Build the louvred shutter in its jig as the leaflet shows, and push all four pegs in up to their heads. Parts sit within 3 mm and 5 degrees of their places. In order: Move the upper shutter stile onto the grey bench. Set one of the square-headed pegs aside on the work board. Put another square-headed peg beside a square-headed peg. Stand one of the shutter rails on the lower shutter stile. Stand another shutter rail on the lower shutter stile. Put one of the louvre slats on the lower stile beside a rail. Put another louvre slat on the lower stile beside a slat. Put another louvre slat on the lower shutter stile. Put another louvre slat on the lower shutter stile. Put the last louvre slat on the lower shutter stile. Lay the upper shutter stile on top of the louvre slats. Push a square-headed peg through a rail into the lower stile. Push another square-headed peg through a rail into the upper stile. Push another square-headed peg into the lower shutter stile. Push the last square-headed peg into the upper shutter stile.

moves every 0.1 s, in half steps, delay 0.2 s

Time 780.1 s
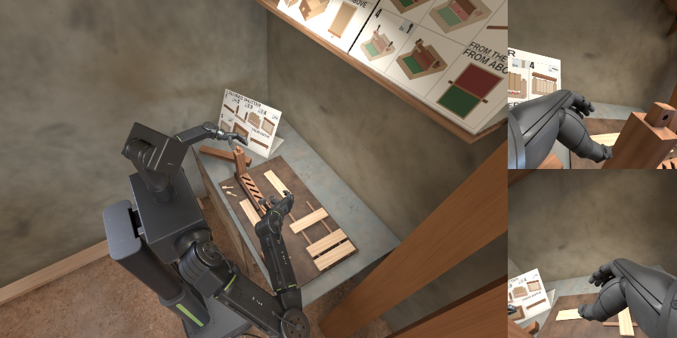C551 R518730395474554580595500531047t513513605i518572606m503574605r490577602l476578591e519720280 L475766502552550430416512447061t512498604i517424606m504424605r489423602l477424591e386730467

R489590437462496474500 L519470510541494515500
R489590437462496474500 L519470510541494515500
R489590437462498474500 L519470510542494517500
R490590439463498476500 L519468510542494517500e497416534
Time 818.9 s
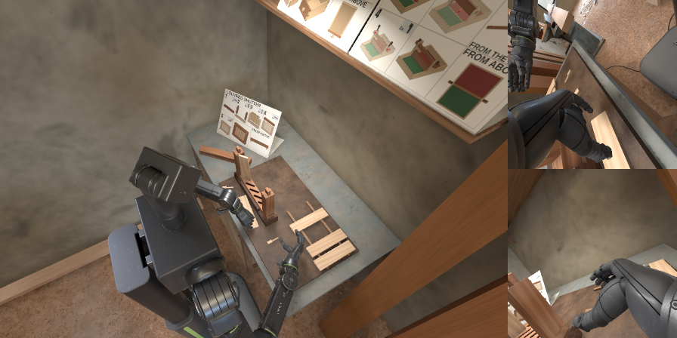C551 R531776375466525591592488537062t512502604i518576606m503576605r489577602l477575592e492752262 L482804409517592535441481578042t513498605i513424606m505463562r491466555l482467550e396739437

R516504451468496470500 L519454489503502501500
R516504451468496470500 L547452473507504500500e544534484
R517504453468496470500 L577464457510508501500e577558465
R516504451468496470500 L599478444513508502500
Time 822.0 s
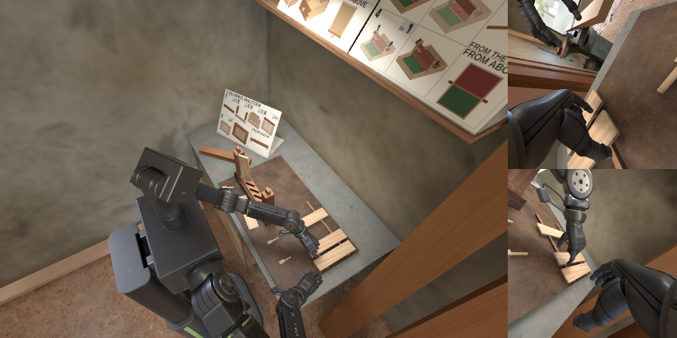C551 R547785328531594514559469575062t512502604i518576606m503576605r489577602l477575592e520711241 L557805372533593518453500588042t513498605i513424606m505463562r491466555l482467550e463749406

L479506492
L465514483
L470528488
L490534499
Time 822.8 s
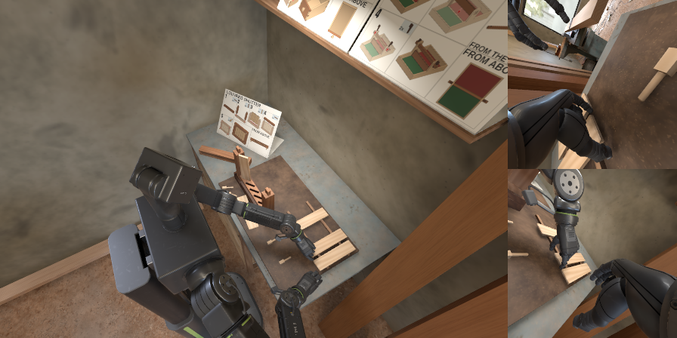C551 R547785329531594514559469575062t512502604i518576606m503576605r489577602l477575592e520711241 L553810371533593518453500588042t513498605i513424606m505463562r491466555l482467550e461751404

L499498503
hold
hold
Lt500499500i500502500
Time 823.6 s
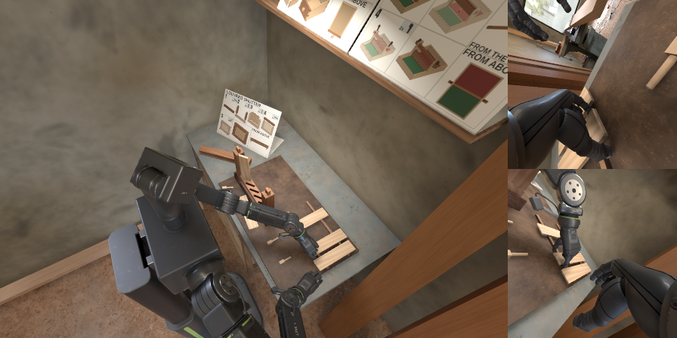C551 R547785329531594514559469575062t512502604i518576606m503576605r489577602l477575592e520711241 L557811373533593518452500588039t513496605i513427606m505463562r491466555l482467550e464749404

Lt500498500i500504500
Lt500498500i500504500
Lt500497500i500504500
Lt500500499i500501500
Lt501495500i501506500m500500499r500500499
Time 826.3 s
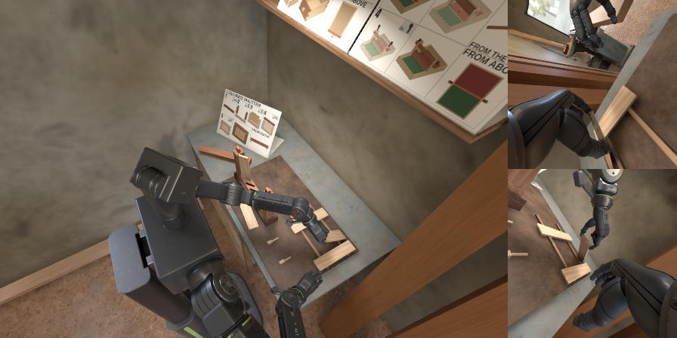C551 R547785329531594514559469575062t512502604i518576606m503576605r489577602l477575592e520711241 L566781377535591520452500588032t513492605i513433605m505462553r492464547l482465542e469744410

L566402542e562424508
L545398545501496497500e545428525
L517400553499494498500e523444540
L473420564498490501500
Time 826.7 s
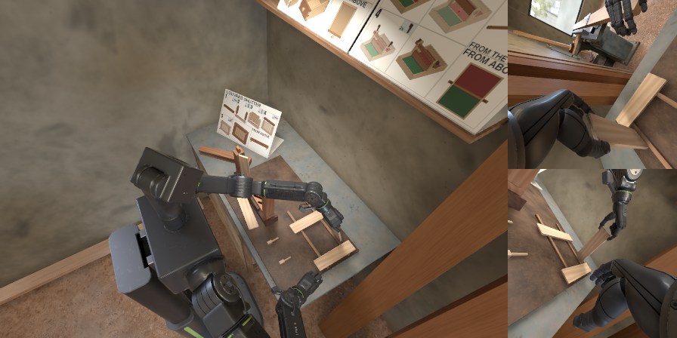C551 R547785329531594514559469575062t512502604i518576606m503576605r489577602l477575592e520711241 L580765384537591520452500588032t513492605i513434605m505462553r492464547l482465542e480732411

L435444575497486502500e453502578
L409466578496482505500e431512591
L398478578494482506500
L395486575492482507500
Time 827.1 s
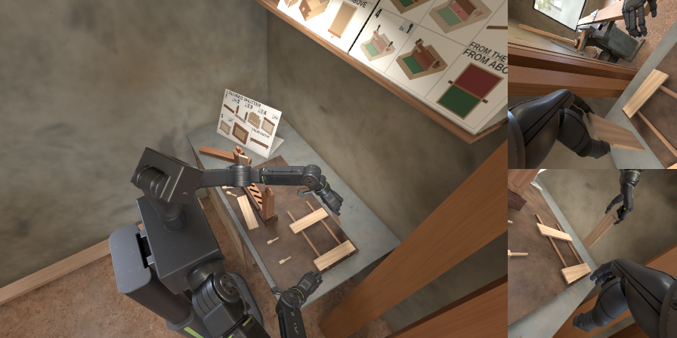C551 R547785329531594514559469575062t512502604i518576606m503576605r489577602l477575592e520711241 L575751396535591522446501584032t513492605i513433605m505462553r492464547l482465542e480726421

L397486577492482507500
L396486577492482507500e408494577
L396486577493482508500e405484576
L394488576493482508500e403480568
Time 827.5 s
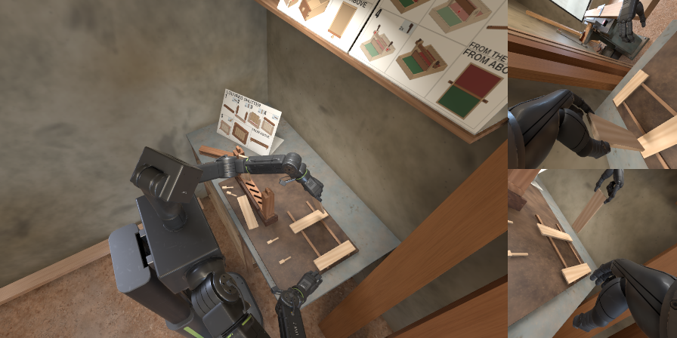C551 R547785329531594514559469575062t512502604i518576606m503576605r489577602l477575592e520711241 L557748410530593522437502578032t513492605i513433605m505462553r492464547l482465542e465729436

L395486578493482508500e402484555
L397486577494484506500
L396486577494484506500
L395488575493482508500
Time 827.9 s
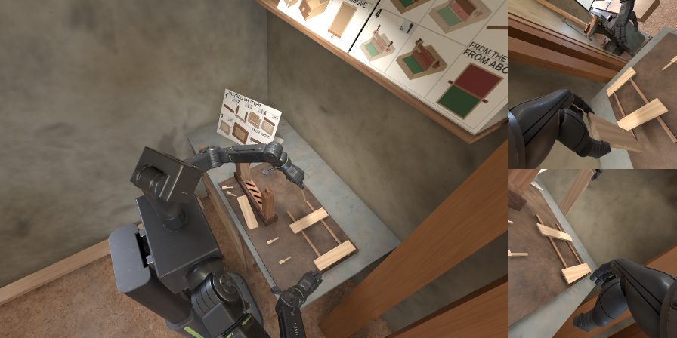C551 R547785329531594514559469575062t512502604i518576606m503576605r489577602l477575592e520711241 L539745424524595521429503570032t513492605i513433605m505462553r492464547l482465542e447726449

L394490573493482508500
L393492571493482508500
L391494571492482507500
L390498566494482506500
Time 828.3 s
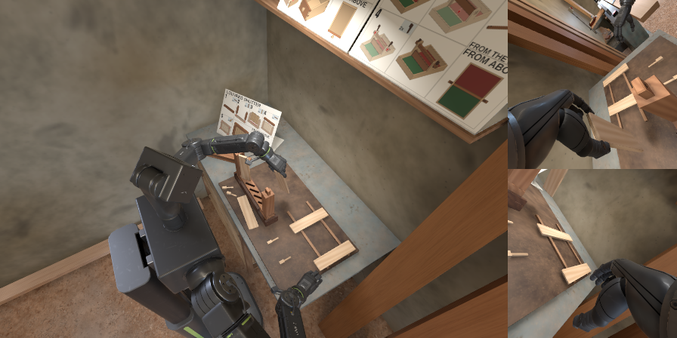C551 R547785329531594514559469575062t512502604i518576606m503576605r489577602l477575592e520711241 L520743438519596520421502562032t513492605i513433605m505462553r492464547l482465542e428722456

L393502562494482506500
L401504556495484507500t499487499
L411502550495486507500
L425500539497488506500
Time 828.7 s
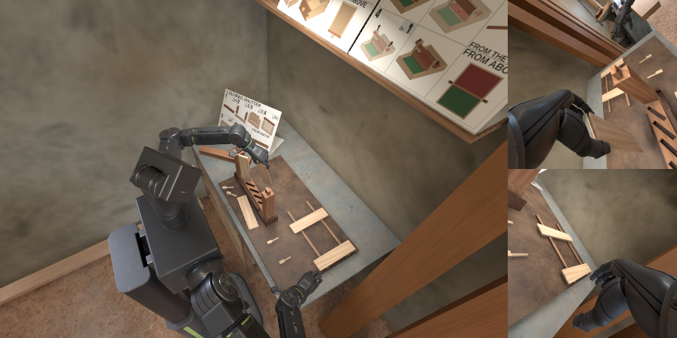C551 R547785329531594514559469575062t512502604i518576606m503576605r489577602l477575592e520711241 L501743450513598518415502553032t513492605i513433605m505462553r492464547l482465542e406709460

L439500534498490504500
L452500525498492504500
L464500518
L478498510
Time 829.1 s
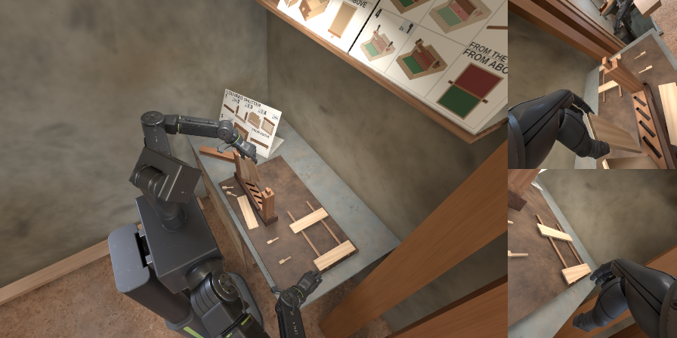C551 R547785329531594514559469575062t512502604i518576606m503576605r489577602l477575592e520711241 L488744457509598516411501546032t512492605i513433605m505462553r492464547l482465542e393686459

L489498504
hold
hold
L497502499498498504500
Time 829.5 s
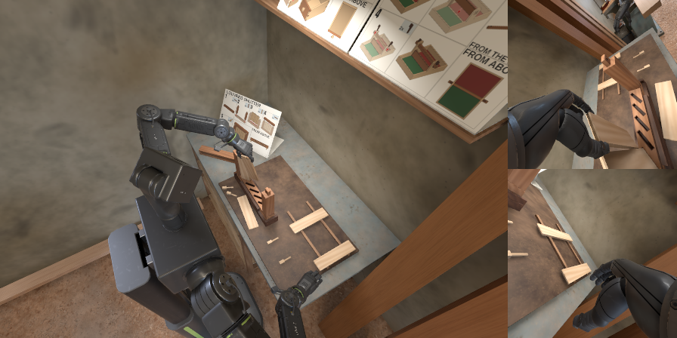C551 R547785329531594514559469575062t512502604i518576606m503576605r489577602l477575592e520711241 L485744459508598515411501545032t512492605i513433605m505462553r492464547l482465542e392676458

L498504501495498507500
L499506503494498510500
L499508503493498511500t502488499
L500508504493498511500
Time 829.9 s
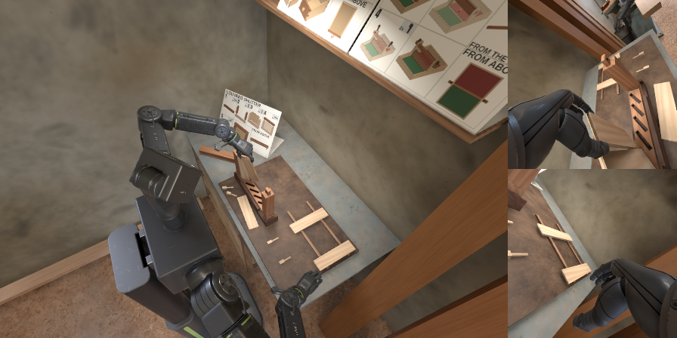C551 R547785329531594514559469575062t512502604i518576606m503576605r489577602l477575592e520711241 L485744459506599513410499544032t511492605i513432605m505462553r492464547l482465542e392678458

L499508503493498511500
L499506503493496511500
L501506502494498510500
L500506500493498508500
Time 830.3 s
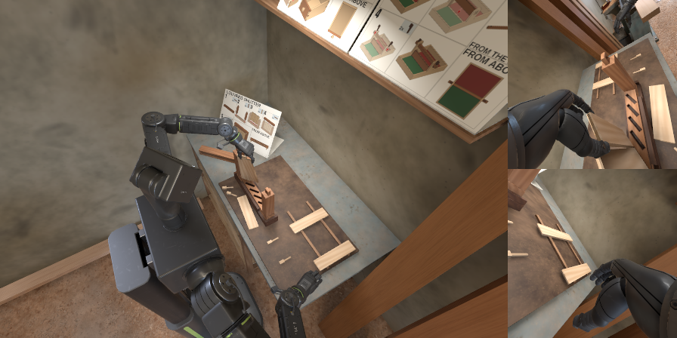C551 R547785329531594514559469575062t512502604i518576606m503576605r489577602l477575592e520711241 L485746460499600508410496544032t513492605i513433605m505462553r492464547l482465542e393687459

L500504500495498507500
hold
hold
hold
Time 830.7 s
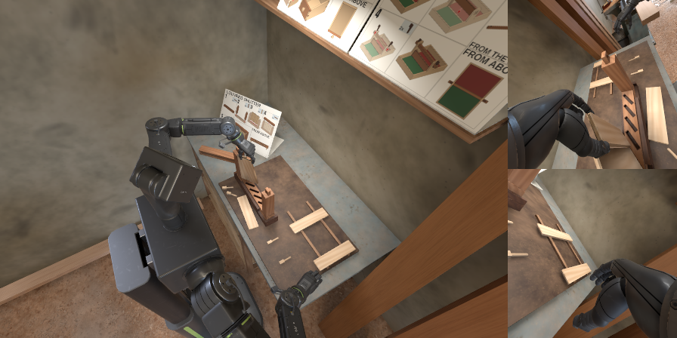C551 R547785329531594514559469575062t512502604i518576606m503576605r489577602l477575592e520711241 L486747460494600504410493542032t513492605i513433605m505462553r492464547l482465542e395694460

hold
hold
hold
hold
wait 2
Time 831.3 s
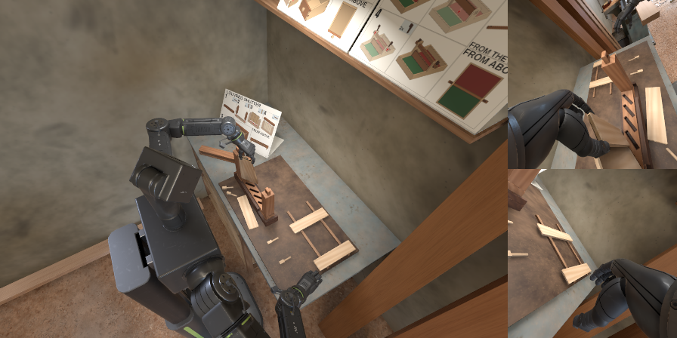C551 R547785329531594514559469575062t512502604i518576606m503576605r489577602l477575592e520711241 L486747460494600504410492542031t513491605i513433605m505462553r492464547l482465542e396695460

L498498497499500503500
L499498498497500506500
L499500498496500509500
L502500499497502511500
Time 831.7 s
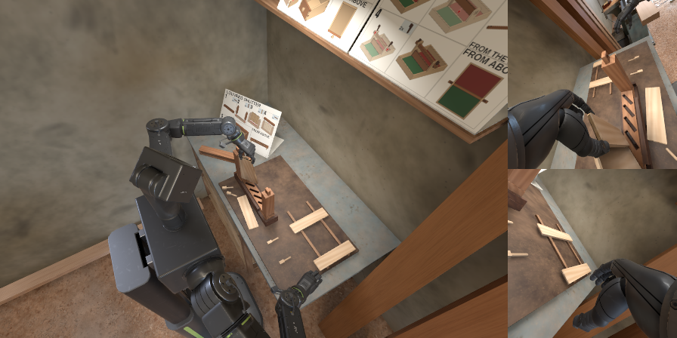C551 R547785329531594514559469575062t512502604i518576606m503576605r489577602l477575592e520711241 L486747460493600504410492542031t513491604i513434605m505462553r492464547l482465542e396695460

L502500499497502511500
L502498499497502511500
L502498499496500509500
L501498497496500509500
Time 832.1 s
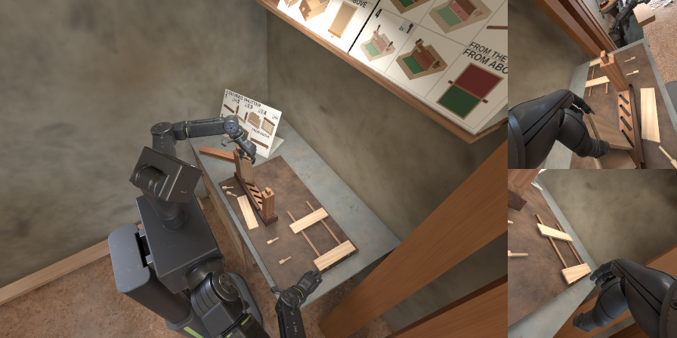C551 R547785329531594514559469575062t512502604i518576606m503576605r489577602l477575592e520711241 L486747460486599502411487543032t513492604i513434605m505462553r492464547l482465542e399701460

L501500497e511504503
L499504498e506496503
L499508498
L498512497
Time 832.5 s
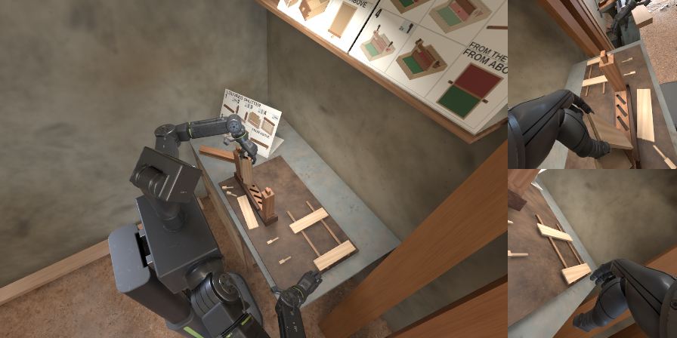C551 R547785329531594514559469575062t512502604i518576606m503576605r489577602l477575592e520711241 L486747460481598500412483544033t513493604i513433605m505462553r492464547l482465542e402704460

L498518497
L496522498
L497526499
L498522501
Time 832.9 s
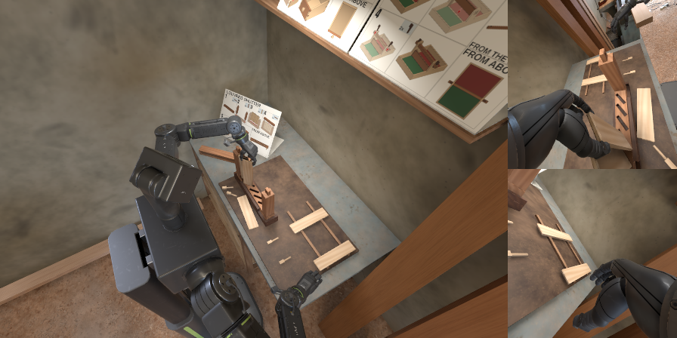C551 R547785329531594514559469575062t512502604i518576606m503576605r489577602l477575592e520711241 L487750460482598500412484544033t513493604i513433605m505462553r492464547l482465542e402704460

L498512501
hold
hold
hold
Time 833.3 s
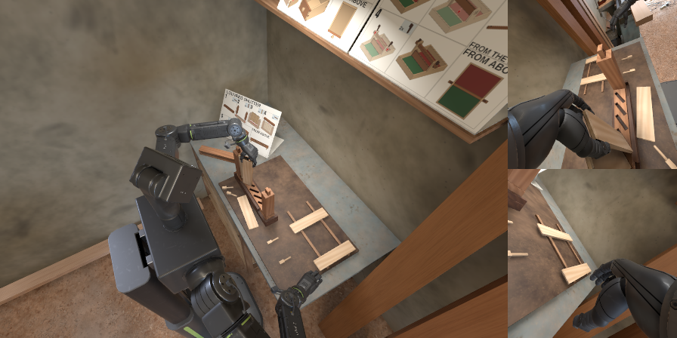C551 R547785329531594514559469575062t512502604i518576606m503576605r489577602l477575592e520711241 L487753460482598500412484544033t513493604i513433605m505462553r492464547l482465542e402705460

L496484498
L496470498
L497470499
Lt499487499
L498494497
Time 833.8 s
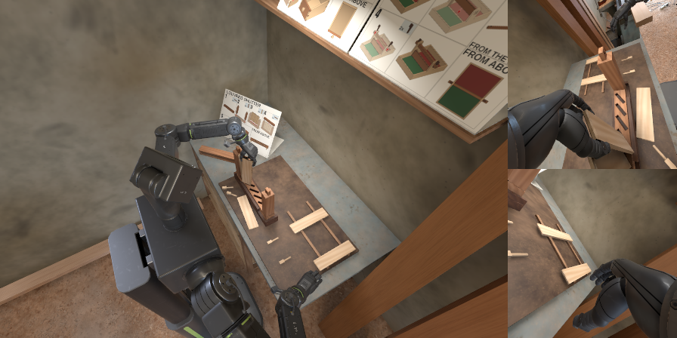C551 R547785329531594514559469575062t512502604i518576606m503576605r489577602l477575592e520711241 L486750460482598500412483544033t513493604i513433605m505462553r492464547l482465542e402704460

hold
hold
hold
hold
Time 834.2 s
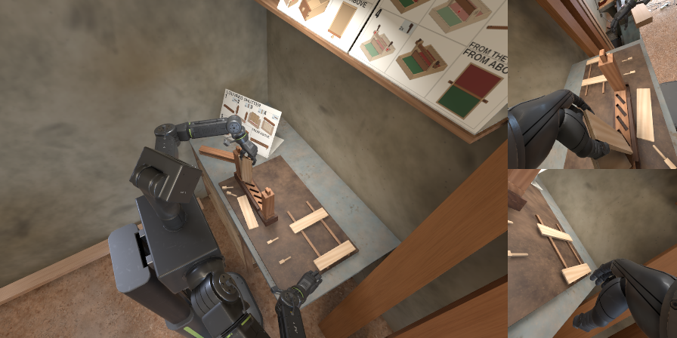C551 R547785329531594514559469575062t512502604i518576606m503576605r489577602l477575592e520711241 L486749460481598500412483544033t512493604i513433605m505462553r492464547l482465542e402704460

L497500499498500497500
L498500501496500493500
L497502502494500490500
L497504502493500488500
L494504501494500490500
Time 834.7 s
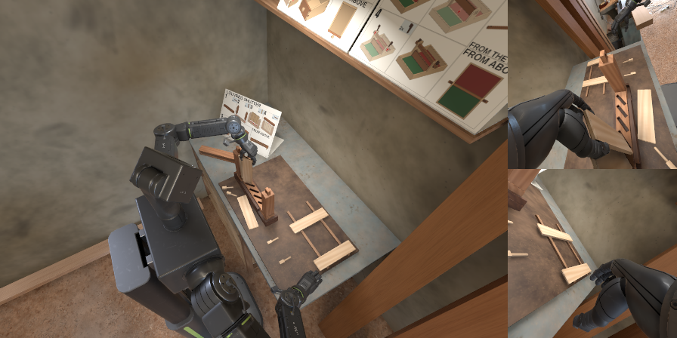C551 R547785329531594514559469575062t512502604i518576606m503576605r489577602l477575592e520711241 L487749460484599498411486544033t512493604i513433605m505462553r492464547l482465542e401703460

L496502500495498491500
Lt502487499
hold
L499498498499500498500
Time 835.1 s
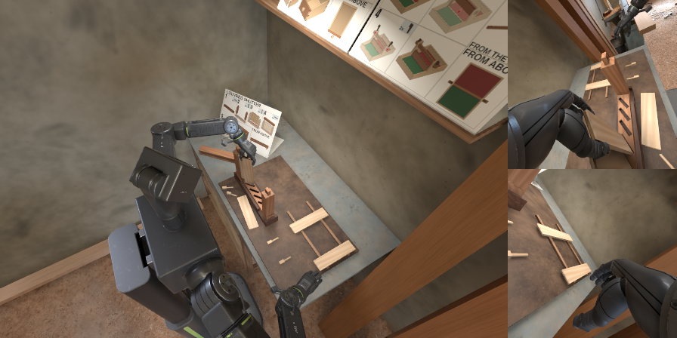C551 R547785329531594514559469575062t512502604i518576606m503576605r489577602l477575592e520711241 L486750461490599494410493544033t512493604i513433605m505462553r492464547l482465542e399701460

hold
hold
L497500499502502499500
L497502499
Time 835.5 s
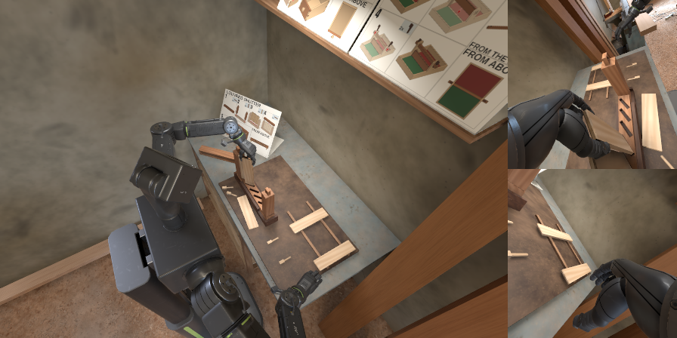C551 R547785329531594514559469575062t512502604i518576606m503576605r489577602l477575592e520711241 L486750461491599494410495544033t513493604i513433605m505462553r492464547l482465542e398701460

L499504498502504499500
L498504497502504499500
L498504497
L499506498
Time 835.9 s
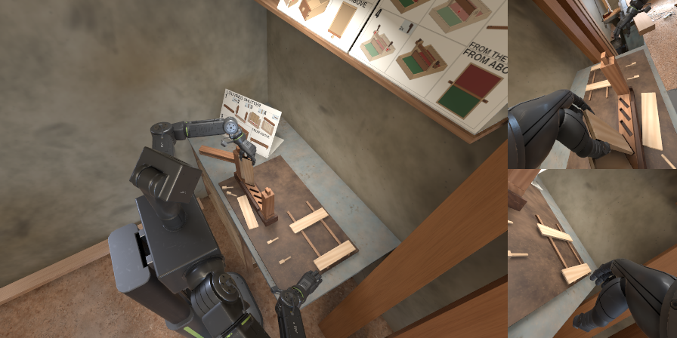C551 R547785329531594514559469575062t512502604i518576606m503576605r489577602l477575592e520711241 L486750461491599495411495545033t513493604i513433605m505462553r492464547l482465542e398701460

L499508498
L499512498
L496518498
L496522498
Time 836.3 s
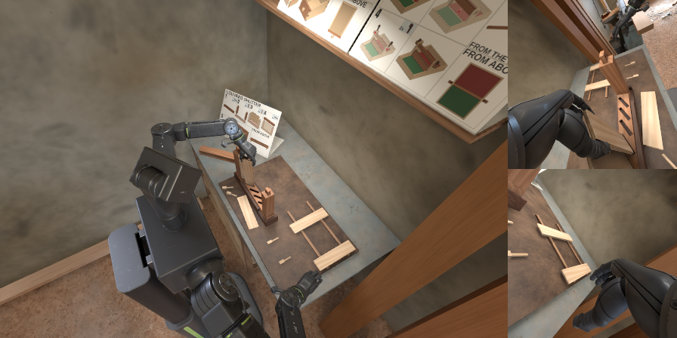C551 R547785329531594514559469575062t512502604i518576606m503576605r489577602l477575592e520711241 L486752461491600495411495546033t513493604i513433605m505462553r492464547l482465542e399702460

L496522498
L499516498
hold
hold
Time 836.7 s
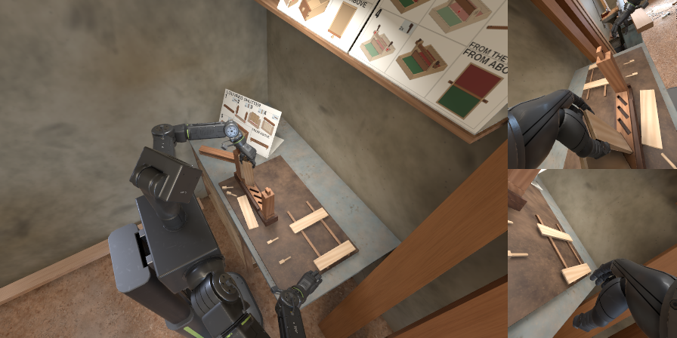C551 R547785329531594514559469575062t512502604i518576606m503576605r489577602l477575592e520711241 L486756461491599495411495546033t513493604i513433605m505462553r492464547l482465542e399703459

hold
Lt500493500i501506500
Lt500499500i500501500
Lt500501500i500499500
Lt500502500i500499500
Lt500502500i500498500
Lt500503500i500497500
Lt500505500i500493500m500501503r500500502l500501503
Lt500503500m500502506r500501503
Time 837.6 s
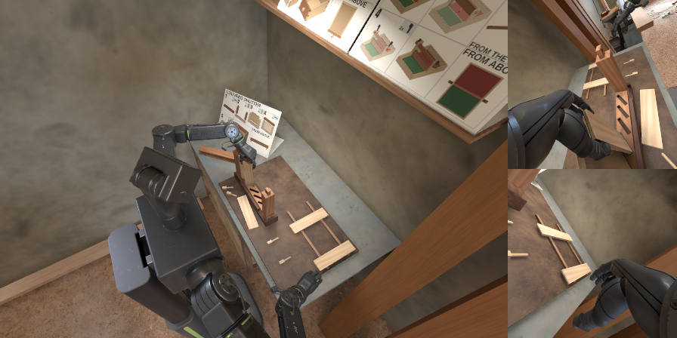C551 R547785329531594514559469575062t512502604i518576606m503576605r489577602l477575592e520711241 L486757461491599495411495546036t513495604i513431605m505462553r492464547l482465542e399704459

Lt500501500m500502506r500502504l501502505
Lm500500505r500501505l500501502
L499484498m500499504r500500503l501502503
L500458496r500499503
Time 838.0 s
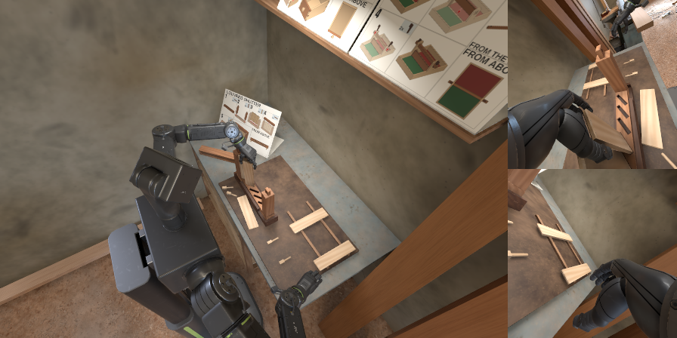C551 R547785329531594514559469575062t512502604i518576606m503576605r489577602l477575592e520711241 L486757461491599495411495546042t513499604i513424605m505464558r492466550l482466546e399704459

L514444480502502496500r500500502
L540448453506508494500l500500501
L564466430508512490500
L581484416510514489500
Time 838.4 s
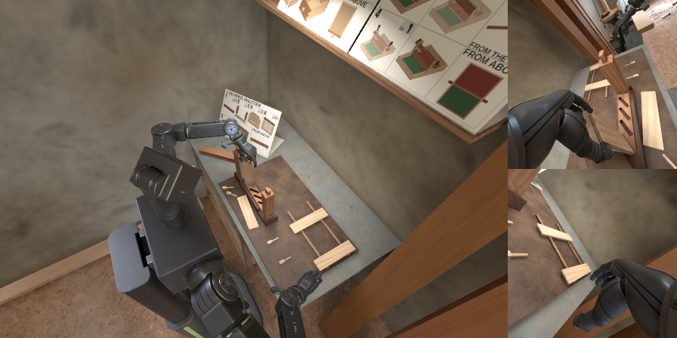C551 R547785329531594514559469575062t512502604i518576606m503576605r489577602l477575592e520711241 L487751460492600496411495546042t513498604i513424605m505463562r492466554l482468549e399702460

L587498410509514488500r500500501l500499501
L587504407511514487500
L586504408511514487500
L586504408511514487500e591536489
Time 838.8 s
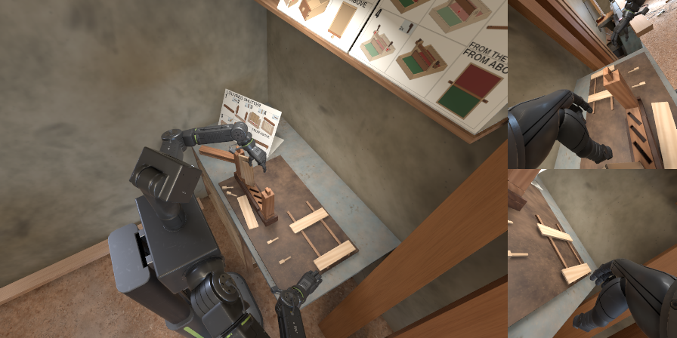C551 R547785329531594514559469575062t512502604i518576606m503576605r489577602l477575592e520711241 L500747446497600501415497553042t513498604i513424605m505463562r492466555l482468549e410712459

L586504408511514487500e594528487
L586506408511514487500e595528480
L583512408510516485500
L579520405510516485500
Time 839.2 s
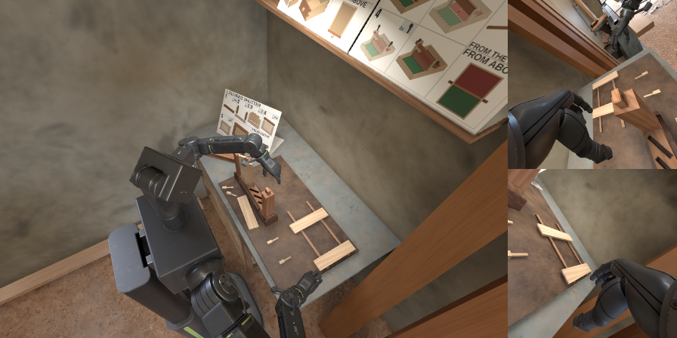C551 R547785329531594514559469575062t512502604i518576606m503576605r489577602l477575592e520711241 L516748430505600508420499560042t513498604i513424605m505463562r492466556l482467550e426721457

L574534404511516487500
L566546403511514487500
L557558407511514487500
L549568409510516485500
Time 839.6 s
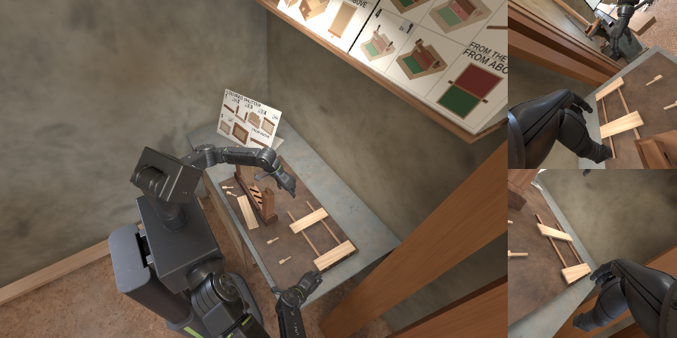C551 R547785329531594514559469575062t512502604i518576606m503576605r489577602l477575592e520711241 L532752413514598514426501567042t513498604i513424605m505463562r492466556l482467550e443727450

L544576409510516485500
L543580410511514487500
L541580411511514487500
L541580411511514487500
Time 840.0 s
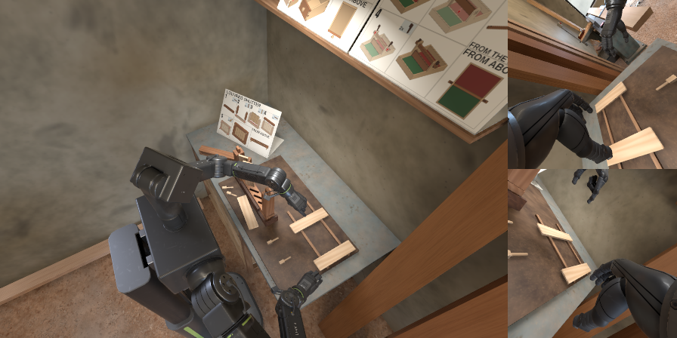C551 R547785329531594514559469575062t512502604i518576606m503576605r489577602l477575592e520711241 L542763397523596518433502574042t513498604i513424605m505463562r492466556l482467550e453734440

L541580411511516487500
L541580411511516487500
L539580412511514487500
L539580412510514485500
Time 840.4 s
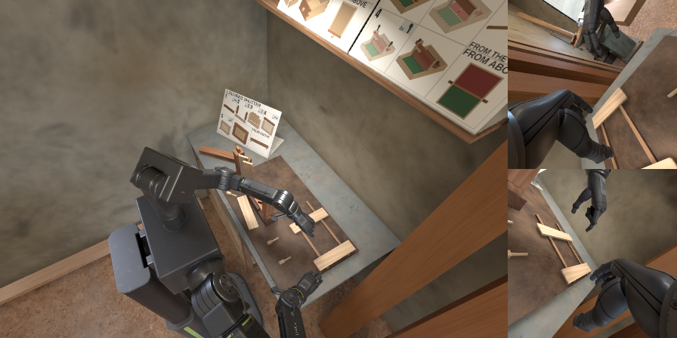C551 R547785329531594514559469575062t512502604i518576606m503576605r489577602l477575592e520711241 L551777380532592522440502580042t513498604i513424605m505463562r492466556l482467550e460741428

L537580416510514485500
L535578424509514488500
L526576441508510490500
L516572463e527494447
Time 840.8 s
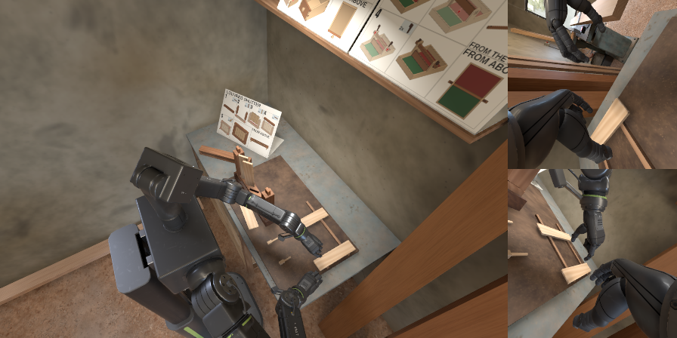C551 R547785329531594514559469575062t512502604i518576606m503576605r489577602l477575592e520711241 L559791364542588524448501585042t513498604i513424605m505463562r492466556l482467550e467744413

L503556482502502496500e520492470
L498532497
hold
hold
